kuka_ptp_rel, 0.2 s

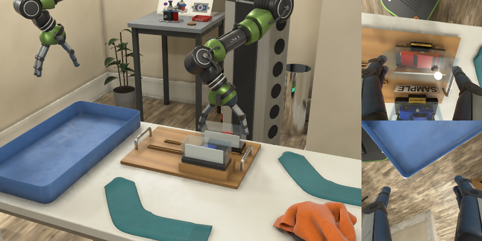R joints 4 45 30 -3 -116 -5, 626 -266 221, 0 0 -100, 100 0 0, 126, tips 0 -75 146, 12 74 147, -12 74 147. L joints -2 -10 85 -35 -100 -61, 328 276 83, -8 1 -100, -45 89 4, 126, tips 0 73 145, 12 -76 145, -12 -76 145. Torso joints 820. Base. Camera 1231 1173 705, -57 -70 -42, -77 64 -2

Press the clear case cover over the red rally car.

R: PTP_REL {A1 -0.01, A2 -0.10, A3 0.21, A4 0.00, A5 -0.11, A6 0.00}
L: PTP_REL {A1 0.07, A2 -0.76, A3 0.67, A4 0.19, A5 0.89, A6 0.50}
L: GRIP(117.4)
